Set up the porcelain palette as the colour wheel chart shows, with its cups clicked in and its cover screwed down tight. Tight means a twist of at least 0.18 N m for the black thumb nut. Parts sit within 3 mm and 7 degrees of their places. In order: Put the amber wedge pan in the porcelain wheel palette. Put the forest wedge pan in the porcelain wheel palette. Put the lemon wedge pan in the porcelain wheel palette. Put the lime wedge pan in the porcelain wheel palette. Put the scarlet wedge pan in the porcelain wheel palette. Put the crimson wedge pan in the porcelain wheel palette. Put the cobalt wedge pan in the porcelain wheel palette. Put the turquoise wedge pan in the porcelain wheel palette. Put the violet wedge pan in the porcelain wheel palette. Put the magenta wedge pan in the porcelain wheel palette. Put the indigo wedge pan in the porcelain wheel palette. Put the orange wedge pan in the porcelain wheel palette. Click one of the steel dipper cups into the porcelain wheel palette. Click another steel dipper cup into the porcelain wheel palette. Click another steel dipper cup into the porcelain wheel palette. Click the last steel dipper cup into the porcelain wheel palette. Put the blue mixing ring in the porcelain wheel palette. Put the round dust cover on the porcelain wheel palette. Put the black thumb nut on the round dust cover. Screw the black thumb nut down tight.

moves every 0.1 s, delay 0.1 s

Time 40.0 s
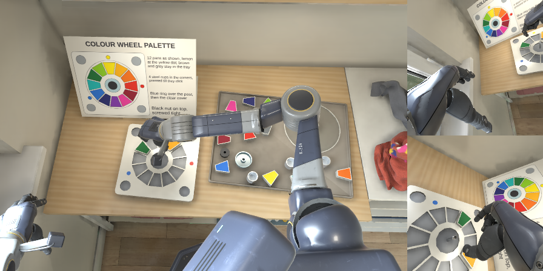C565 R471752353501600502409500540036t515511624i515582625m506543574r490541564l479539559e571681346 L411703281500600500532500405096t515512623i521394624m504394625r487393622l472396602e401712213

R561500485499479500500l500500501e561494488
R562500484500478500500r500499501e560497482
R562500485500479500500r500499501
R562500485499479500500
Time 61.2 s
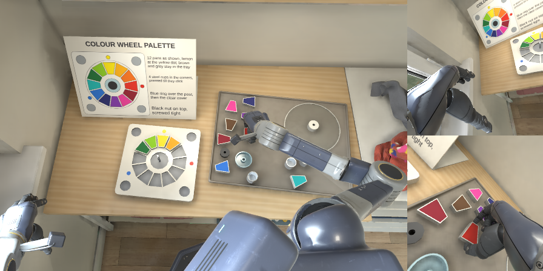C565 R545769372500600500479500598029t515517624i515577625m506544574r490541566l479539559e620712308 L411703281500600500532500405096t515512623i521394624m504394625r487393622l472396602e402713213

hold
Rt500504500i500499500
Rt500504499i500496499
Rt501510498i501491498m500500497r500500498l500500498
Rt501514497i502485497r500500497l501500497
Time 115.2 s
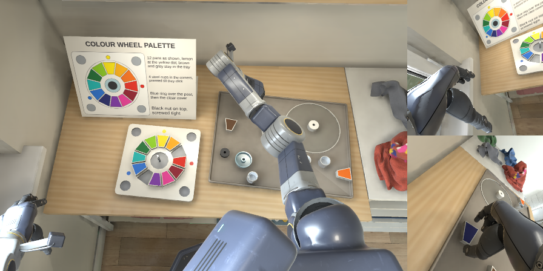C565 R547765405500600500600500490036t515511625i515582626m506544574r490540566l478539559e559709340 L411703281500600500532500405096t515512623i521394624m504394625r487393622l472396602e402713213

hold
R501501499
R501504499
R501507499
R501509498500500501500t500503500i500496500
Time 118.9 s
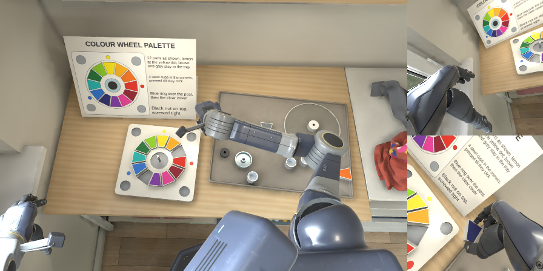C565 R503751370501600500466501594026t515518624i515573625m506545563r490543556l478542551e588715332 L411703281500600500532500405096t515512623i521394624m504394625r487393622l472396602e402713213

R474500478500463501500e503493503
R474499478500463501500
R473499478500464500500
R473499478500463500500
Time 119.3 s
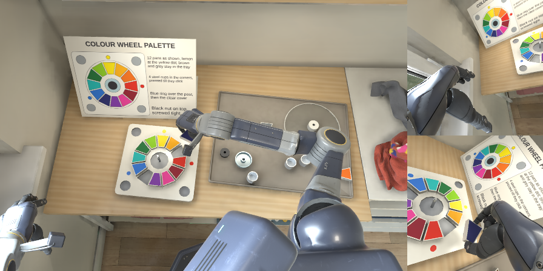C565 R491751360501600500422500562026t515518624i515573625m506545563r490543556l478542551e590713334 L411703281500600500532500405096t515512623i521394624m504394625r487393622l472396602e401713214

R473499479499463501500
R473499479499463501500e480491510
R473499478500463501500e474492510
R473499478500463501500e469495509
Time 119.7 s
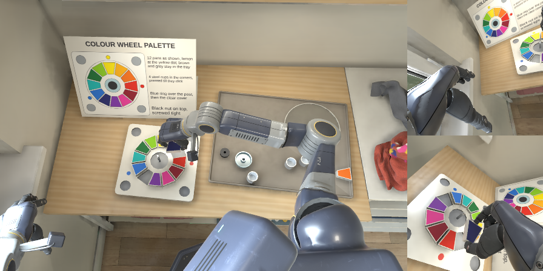C565 R478751349501600500400501504026t515518624i515573625m506545563r490543556l478542551e580708339 L411703281500600500532500405096t515512623i521394624m504394625r487393622l472396602e402713213

R473499478500463500500
R474499478500464500500
R474500477500464501500
R475502478500465501500
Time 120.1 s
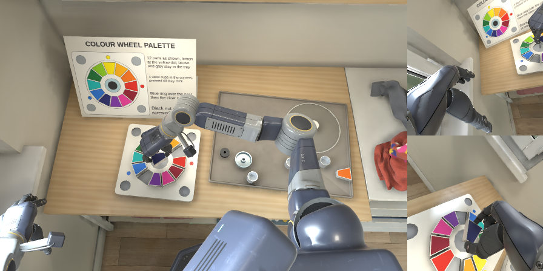C565 R467751341501600500409501458026t515518624i515573625m506545563r490543556l478542551e567707341 L411703281500600500533500405096t515512623i521394624m504394625r487393622l472396602e402713213

R479511481500469500500
R483521485500475500500e461500494
R488527489500482501500e472504492
R493526494500489501500e480506492
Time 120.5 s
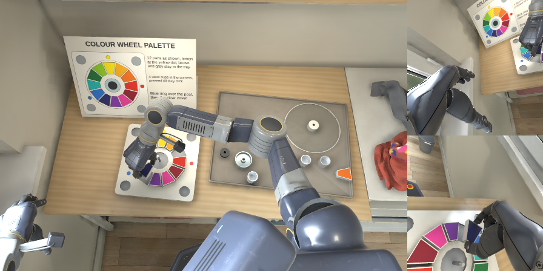C565 R458757334501600500435500424026t515518624i515573625m506545563r490543556l478542551e548706340 L411703281500600500533500405096t515512623i521394624m504394625r487393622l472396602e401713213

R498520497500495500500
R501512498
R501505499
R501500500501500501500
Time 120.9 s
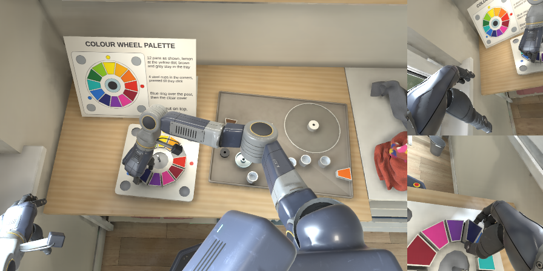C565 R457765332501600500441500419026t515518624i515573625m506545563r490543556l478542551e543709337 L411703281500600500532500405096t515512623i521394624m504394625r487393622l472396602e402713213

R501499500
hold
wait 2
R502500500500499500500
R502502500
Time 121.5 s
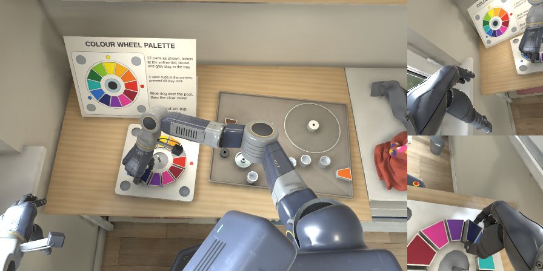C565 R456765333500600500441500419026t515518624i515573625m506545563r490543556l478542551e543709337 L411703281500600500532500405096t515512623i521394624m504394625r487393622l472396602e402713213

R501504500
R501504500
R501503499
R501502499
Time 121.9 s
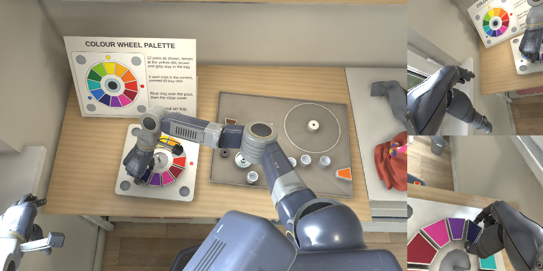C565 R457767333500600500442500419025t515518624i515573625m506545563r490543556l478542551e543710337 L411703281500600500532500405096t515512623i521394624m504394625r487393622l472396602e402713213

hold
hold
R502500500t500511499i502488498
Rt500504500i501496500
Rt500499500i500501500
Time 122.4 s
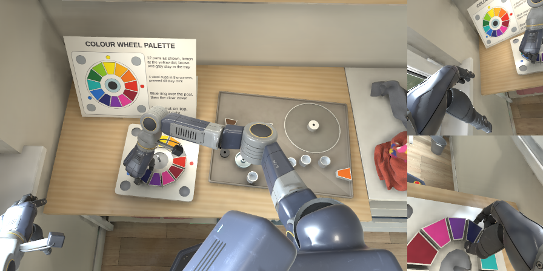C565 R457768333500600500442500419026t515518624i515573625m506545563r490543556l478542551e543710337 L411703281500600500532500405096t515512623i521394624m504394625r487393622l472396602e402713213

Rt500498500i499502500
R501494499t500497500i499503500
R501487499t500496500i500504500
R503481500t500496500i500506500m500499505r500498504l501498503
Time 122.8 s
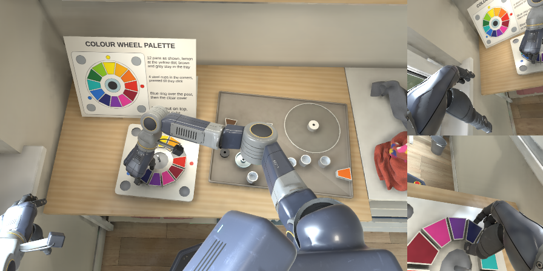C565 R457766333500600500442500419030t515515625i514576626m506545563r490543556l478542551e543709337 L411703281500600500532500405096t515512623i521394624m504394625r487393622l472396602e402713213

R507480500t500499500i500504500m500498507r500499503l500499503
R516486500499502499500t500498500i500504500m500498508r500498507l500499504e515496506
R526494499499505498500m500500506r500499504l500499502e526501506
R539499500498507498500m500501504r500500504l501498504e540507504
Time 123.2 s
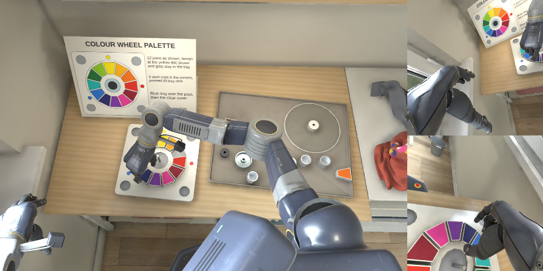C565 R461760333501600500440500420035t514512625i515582626m506542570r490541561l478541555e550708339 L411703281500600500532500405096t515512623i521394624m504394625r487393622l472396602e401713213

R550500501498508498500m500501503r500500502l501499504e551510501
R558500501498510498500r500500502e558511496
R562500500497511497500r500500502e561511489
R564499500496511497500r500500502l500500501e560509483
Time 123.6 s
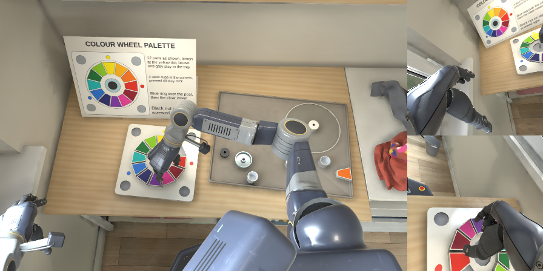C565 R480760333503600497431500427036t514512625i515582626m506543574r490541564l478539558e569712339 L411703281500600500532500405096t515512623i521394624m504394625r487393622l472396602e401713214

R564499501496511497500r500499501e558508478
R565500501497511497500r500499501e556507473
R565500501497510497500e552504469
R565500501496510497500e548502465
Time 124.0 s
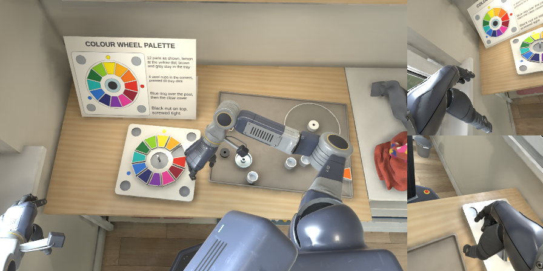C565 R511759334506599492419500442037t515511625i515582626m506543574r490540566l478539559e601716325 L411703281500600500532500405096t515512623i521394624m504394625r487393622l472396602e401713213

R564500501496511497500e544500461
R564500502496511497500e539498460
R565500502496510497500e534496459
R565500501496510498500e530495459
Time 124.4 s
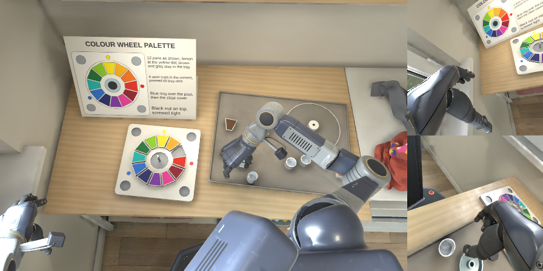C565 R539759334507599485410500456037t515511625i515582626m506544574r490540566l478539559e618716307 L411703281500600500532500405096t515512623i521394624m504394625r487393622l472396602e402713213

R565500501496511498500e526493460
R565500502496511498500e521491464
R565500502496510498500e516490468
R565500502496510498500e513490472
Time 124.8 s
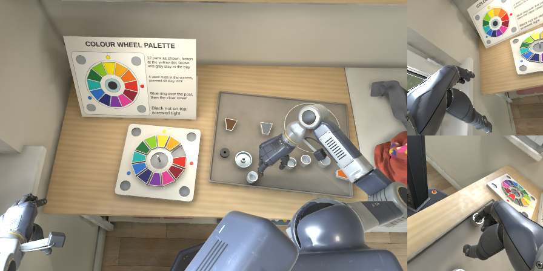C565 R567759334506597478404500471037t515511625i515582626m506544574r490540566l478539559e628713290 L411702281500600500533500405096t515512623i521394624m504394625r487393622l472396602e401713214

R565500502496511498500e511489477
R565500501496511499500e509489482
R564500501496511499500e508487487
R562500501496510499500e508483494
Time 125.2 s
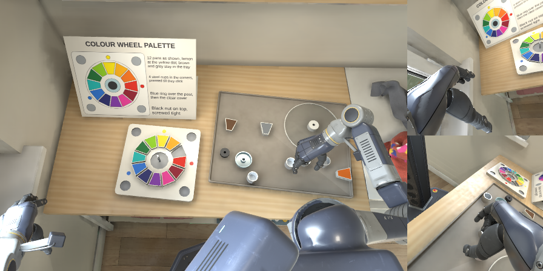C565 R591759335504596472401500486037t515511625i515582626m506544574r490540566l478539559e631709283 L411703281500600500532500405096t515512623i521394624m504394625r487393622l472396602e402713214

R558501501496509499500e508478500
R549504500497508499500e505484504
R538507500498506499500e501493505
R524509500499504499500
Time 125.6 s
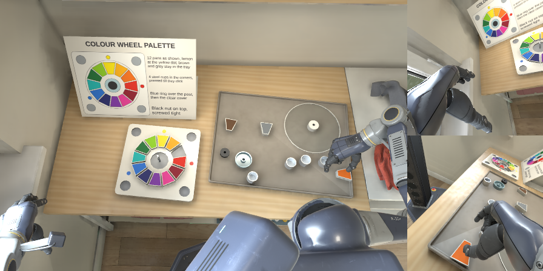C565 R616760335500594467400500500037t515511625i515582626m506544574r490540566l478539559e634702282 L411702281500600500532500405096t515512623i521394624m504394625r487393622l472396602e401713214

R513509500499502499500
R505507499
R501504499
hold
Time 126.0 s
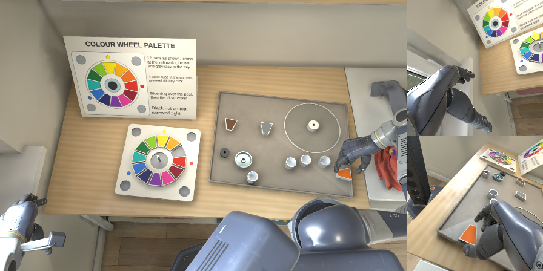C565 R623764335499594465400500504037t515511625i515582626m506544574r490540566l478539559e634702284 L411702281500600500532500405096t515512623i521394624m504394625r487393622l472396602e402713214

hold
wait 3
R499499499
hold
hold
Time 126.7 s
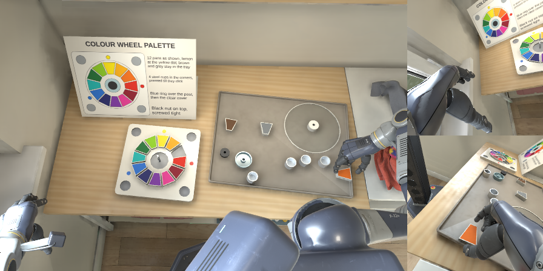C565 R623764335499594465400501504037t515511625i515582626m506544574r490540566l478539559e634703284 L411702281500600500532500405096t515512623i521394624m504394625r487393622l472396602e402713214

hold
R499501499
R498502499
R498505498
R499508498t500504500i500496500
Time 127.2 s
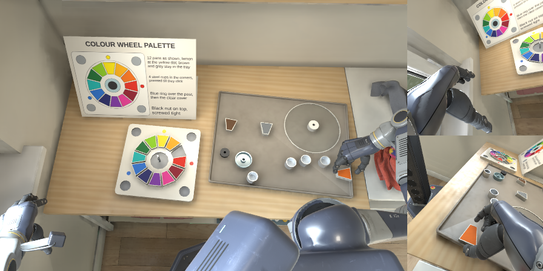C565 R623765335499594465400501504037t515511625i515582626m506544574r490540566l478539559e633703284 L411702281500600500532500405096t515512623i521394624m504394625r487393622l472396602e402713214

R500508499t500506500i500493500
R500506499501500501500t501505500i501495500m500500499r500500499
R500504499t500502500i500497500m499500500r501500500
Rt500504500i500495500m500500501r501500500
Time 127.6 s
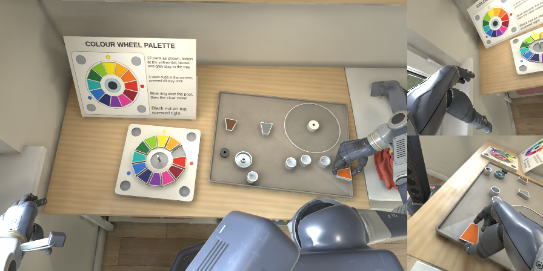C565 R622768335498594466400500504029t515516625i515577626m506544574r490540566l478539559e633705284 L411702281500600500532500405096t515512623i521394624m504394625r487393622l472396602e402713214

Rm500500501r500500501
R500499499t500504500i500494500
Rt500504499i501495499m500500499r499500500
Rt500510498i501490498m500500497r500500497l501500498
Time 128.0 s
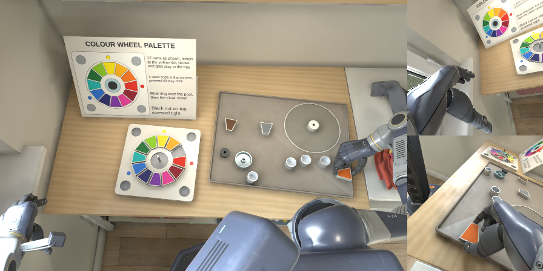C565 R622769335498594466400500504027t515517625i515574626m506543574r490540566l478539559e633705284 L411703281500600500532500405096t515512623i521394624m504394625r487393622l472396602e402713214

Rt501515497i502485497
Rm500500497r500500497l501500497
Rt501516497i502485497m500500497r500500497
Rm500500497r500500497l501500498
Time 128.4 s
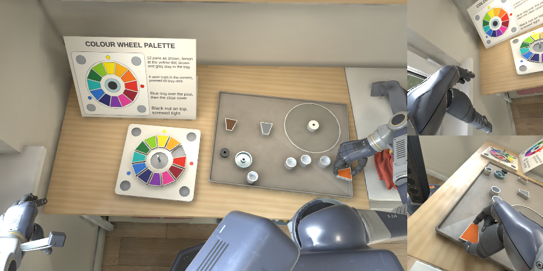C565 R622769335498594466400500504025t515518624i515573625m506543571r490540563l479539557e633705284 L411702281500600500532500405096t515512623i521394624m504394625r487393622l472396602e402713214

Rm500500497r500500497l501500498
hold
R500498499m500500497r500500497l500500498
R500491499
R499483499m500500497r500501497l500500498
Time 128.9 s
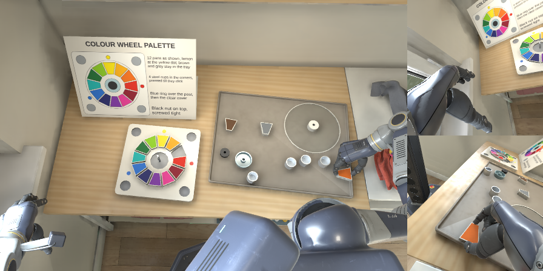C565 R622769335498594466400500504025t515518624i515573625m506543567r490540560l479539554e633705284 L411702282500600500532500405096t515512623i521394624m504394625r487393622l472396602e402713214

R494476500t501513498i501487497m500500497l500501498e505488496
R487474501500499500500t500508499i500492499m500501498
R477482502500498500500t500507499i500493499r499502499
R466493504500497500500m500501501r499502500l500501500
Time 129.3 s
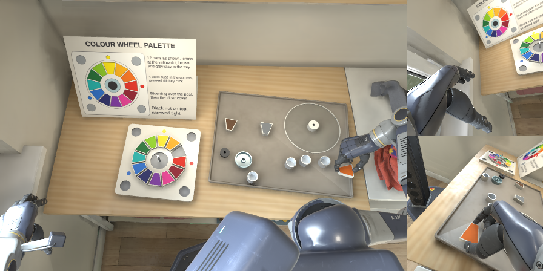C565 R619759336499594466400500503026t515518624i515573626m506544563r490541557l479540552e635701282 L411702281500600500533500405096t515512623i521394624m504394625r487393622l472396602e401713214

R454498506500495500500e497505507
R445499507500495500500l500500501e496506512
R441500507500495500500e494508517
R440500507500494500500t500509499i501491498e492508521
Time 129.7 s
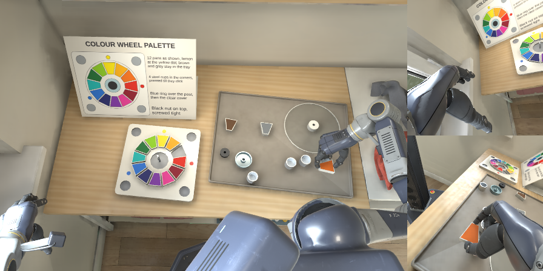C565 R598758339502594466400501496026t515518624i515574626m506545564r490542557l478541552e633704287 L411703281500600500532500405096t515512623i521394624m504394625r487393622l472396602e401713214

R439499507500494501500t501510499i502490498m500500499l500501499e489508527
R438499507500494501500t501512498i502488498r500501499e487508530
R439499507500494500500t501514498i501487498e484507533
R439500507500494500500t501515497i501486497m500500499e480506536
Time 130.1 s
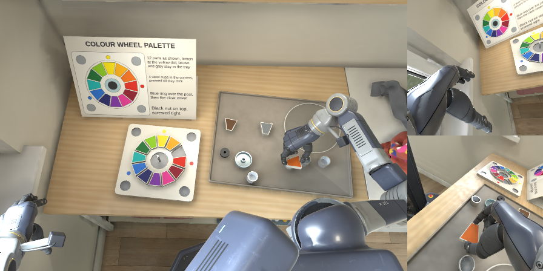C565 R571758342505594466401501487026t515518624i515573625m506545564r490543557l478542552e627707301 L411703281500600500532500405096t515512623i521394624m504394625r487393622l472396602e401713214

R439500508501495501500t501516497i501485497r500500499e476504538
R439499508501495501500i502485497e472503539
R439499508500494501500e468502540
R439500508500494500500e463500540
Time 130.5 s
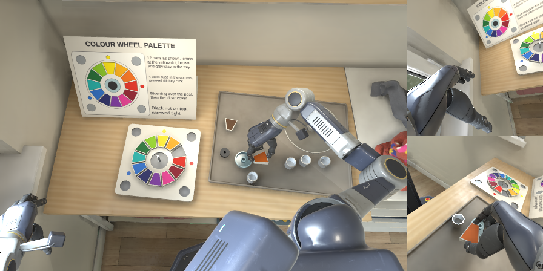C565 R548758345508594466402501479026t515518624i514573625m506545563r490543556l478542551e618708314 L411702281500600500532500405096t515512623i521394624m504394625r487393622l472396602e402713214

R440499508501495500500e459500537
R440499508501495501500e455498534
R440499508501494501500e450496532
R440499508501494500500e445495528
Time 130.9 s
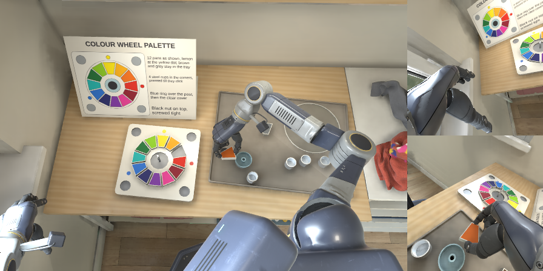C565 R518758350511594467405501469025t515518624i515573625m506545563r490543556l478542551e595707334 L411703281500600500532500405096t515512623i521394624m504394625r487393622l472396602e401713214

R441500507501495500500e443495523
R443500507500495501500e441494518
R452499506500495501500e447493512
R462500505501496501500
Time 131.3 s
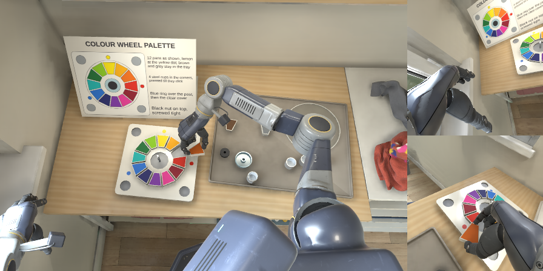C565 R492758353514594468408501461025t515518624i515573625m506545563r490543556l478542551e570704342 L411703281500600500533500405096t515512623i521394624m504394625r487393622l472396602e402713213

R475506503
R485511502501499500500
R494513501
R499513500t500511498i501489498
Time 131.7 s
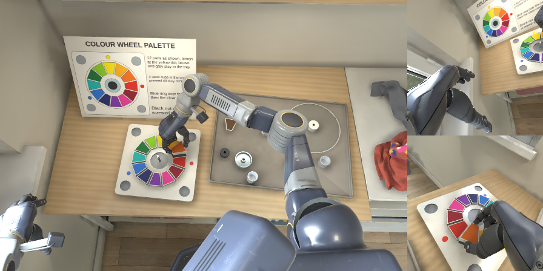C565 R482761354515594469409501458025t515518624i515573625m506545563r490543556l478542551e560704342 L411703281500600500532500405096t515512623i521394624m504394625r487393622l472396602e401713213

R502510500t500507499i501493499
R502505500m500500501r500500501
R501501500l501499501
R501500499m500500502
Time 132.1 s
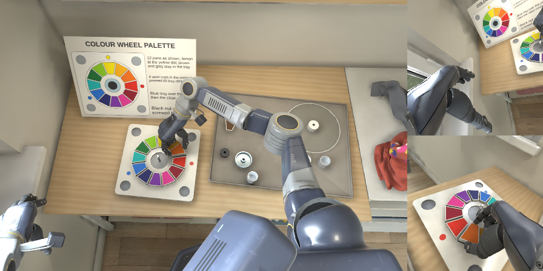C565 R482765355515594469409501458026t515518624i515573626m506545563r490543556l478542551e559706341 L411703281500600500532500405096t515512623i521394624m504394625r487393622l472396602e402713213

hold
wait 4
R502499499
hold
hold
